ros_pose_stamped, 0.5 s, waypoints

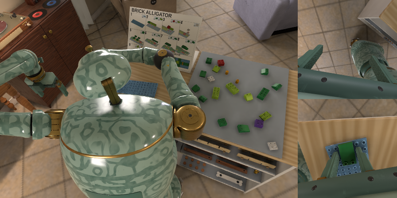R 527 126 24, 1 1 -100, 98 -19 0, 40. L 335 354 197, 0 0 -100, 0 -100 0, 110. Base. Camera -157 -181 857, 56 11 -82, 5 -99 -11
right_pose: {position: {x: 0.5266, y: 0.1261, z: 0.0240}, orientation: {x: -0.772, y: -0.636, z: -0.004, w: 0.001}}
right_gripper: {position: 0.0403}
left_pose: {position: {x: 0.3348, y: 0.3537, z: 0.1967}, orientation: {x: -1.000, y: -0.001, z: 0.000, w: 0.000}}
left_gripper: {position: 0.1100}
base: {forward: 0.0000, left: 0.0000, turn_left: 0.000}

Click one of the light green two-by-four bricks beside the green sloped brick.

right_pose: {position: {x: 0.5208, y: 0.0883, z: 0.0626}, orientation: {x: -0.811, y: -0.585, z: -0.004, w: 0.000}}
left_pose: {position: {x: 0.3350, y: 0.3536, z: 0.1964}, orientation: {x: -1.000, y: 0.000, z: 0.000, w: 0.000}}
base: {forward: 0.0001, left: 0.0001, turn_left: 0.000}
